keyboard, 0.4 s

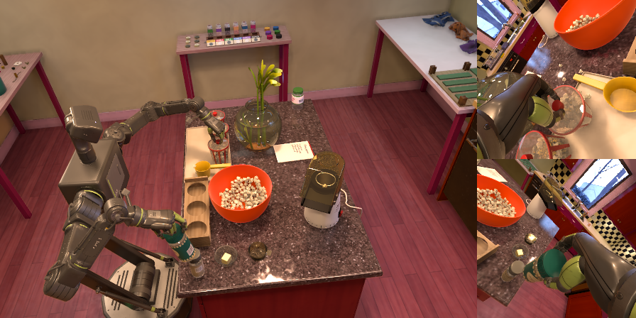R -296 1016 785, 21 98 0, 95 -21 25, 57, tips 16 10 124, 24 82 126, 6 82 126, -10 43 56, -22 41 51. L -192 1211 1506, 3 100 0, -87 2 49, 9, tips 15 -29 123, 16 -62 125, 6 -45 63, -10 -43 56, -21 -41 51. Base. Camera 2267, -5 66 75, 100 7 0

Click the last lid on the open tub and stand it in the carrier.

R> d4 f1 w2 x15 thumb -1 0 0 L> d3 r21 w1 x9 thumb 2 -15 -11 index 3 14 -12
